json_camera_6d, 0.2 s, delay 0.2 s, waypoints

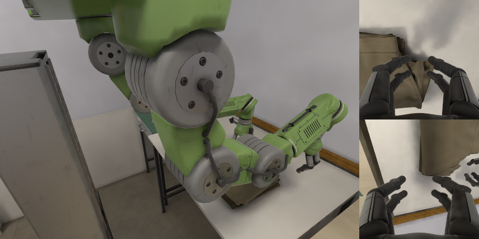R 439 159 718, 2 75 66, -51 -56 66, 55, tips 18 -35 147, 18 36 146, -18 35 147, -18 -35 147. L 325 139 980, 8 84 54, 83 -36 43, 36, tips 18 26 147, 18 -26 147, -18 -26 146, -18 26 146. Base. Camera 684, -6 -89 -44
{"right": {"position": [0.439, 0.159, 0.718], "rotation": [-0.862, 0.348, -0.369, -0.507, -0.560, 0.655], "gripper": 0.055, "thumb": [0.018, -0.035, 0.147], "index": [0.018, 0.036, 0.146], "middle": [-0.018, 0.035, 0.147], "ring": [-0.018, -0.035, 0.147]}, "left": {"position": [0.325, 0.139, 0.980], "rotation": [-0.554, -0.411, 0.724, 0.829, -0.357, 0.431], "gripper": 0.036, "thumb": [0.018, 0.026, 0.147], "index": [0.018, -0.026, 0.147], "middle": [-0.018, -0.026, 0.146], "ring": [-0.018, 0.026, 0.146]}, "base": [0.000, 0.000, 0.000]}

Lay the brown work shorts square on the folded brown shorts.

{"right": {"position": [0.439, 0.160, 0.718], "rotation": [-0.862, 0.347, -0.369, -0.507, -0.564, 0.652], "gripper": 0.055, "thumb": [0.018, -0.036, 0.147], "index": [0.018, 0.035, 0.146], "middle": [-0.018, 0.036, 0.146], "ring": [-0.018, -0.036, 0.146]}, "left": {"position": [0.340, 0.147, 0.992], "rotation": [-0.470, -0.458, 0.754, 0.880, -0.313, 0.358], "gripper": 0.036, "thumb": [0.018, 0.026, 0.147], "index": [0.018, -0.026, 0.147], "middle": [-0.018, -0.026, 0.146], "ring": [-0.018, 0.026, 0.146]}, "base": [0.000, 0.000, 0.000]}
